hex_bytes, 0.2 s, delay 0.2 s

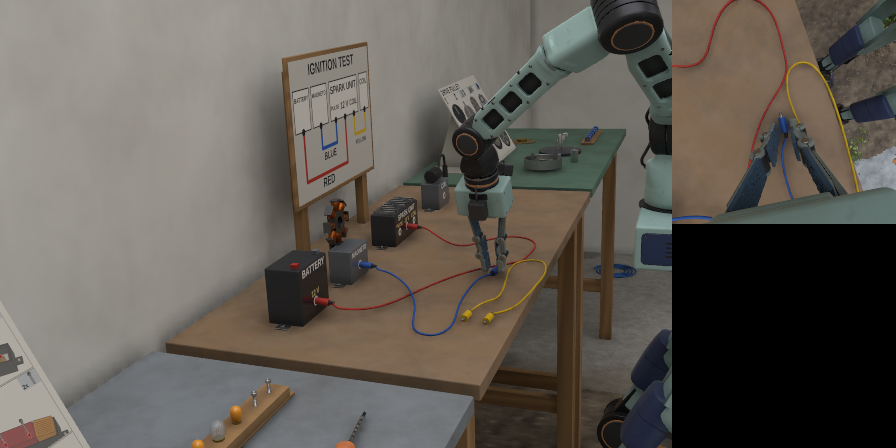R 280 522 1534, 15 95 27, 88 -1 -47, 19. Base. Camera 1414, -2 27 96, 100 7 0

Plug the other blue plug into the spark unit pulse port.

7FE802814800800800DC0800800800
